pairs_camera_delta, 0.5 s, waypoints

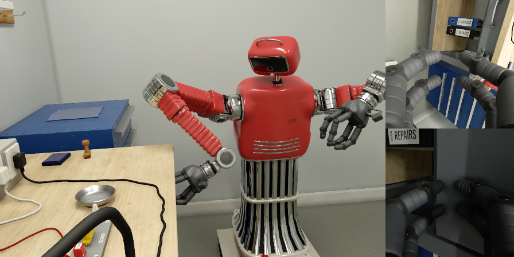R -88 228 1165, -84 54 -7, -49 -80 -34, 12, tips 18 -14 146, 18 14 146, -18 15 146, -18 -14 147. L 427 37 1074, -68 74 -1, -68 -63 -37, 22, tips 18 19 147, 18 -19 147, -18 -19 146, -18 19 146. Camera 562, -5 -96 -27

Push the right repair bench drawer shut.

R: position x=-4 y=+1 z=+1 rotation rx=+0.3 ry=+0.2 rz=-0.4 grip=+1 thumb thumb_x=+0 thumb_y=+0 thumb_z=+0 index index_x=+0 index_y=+1 index_z=+1 middle middle_x=+0 middle_y=+6 middle_z=+2 ring ring_x=+0 ring_y=+0 ring_z=+0 | L: position x=-1 y=+0 z=-1 rotation rx=+0.0 ry=+0.6 rz=-0.2 thumb thumb_x=+0 thumb_y=+0 thumb_z=+0 index index_x=+0 index_y=+0 index_z=+0 middle middle_x=+0 middle_y=+1 middle_z=+0 ring ring_x=+0 ring_y=+0 ring_z=+0
